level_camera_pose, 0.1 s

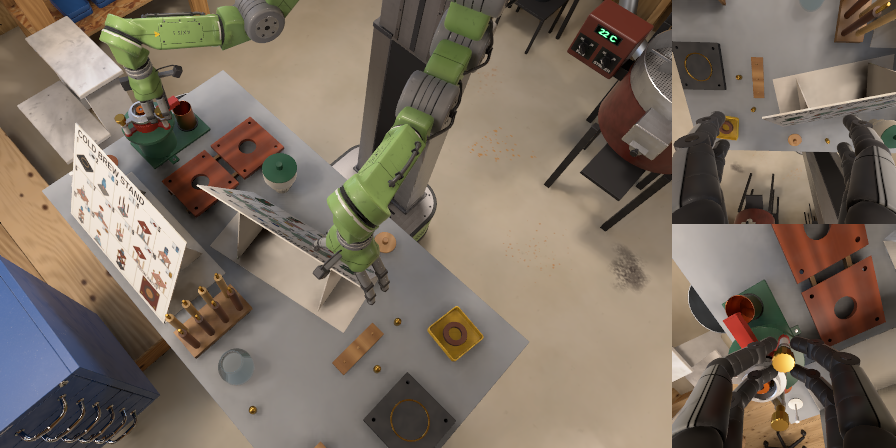R -428 1012 793, 0 100 0, 32 0 -95, 13, tips 19 -15 146, 18 15 147, -18 15 147, -18 -15 146. L 50 875 323, 0 100 0, -70 0 72, 126, tips 18 74 147, 18 -74 147, -18 -74 147, -18 74 147. Base. Camera 1188, 2 90 43, 100 -3 0
R393753448500600500532500405013t500500500i500500500m500500500r500500500 L512719331500600500430500572126t500500500i500500500m500500500r500500500 B500500500

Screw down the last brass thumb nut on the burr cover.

R393753448500600500575500434014
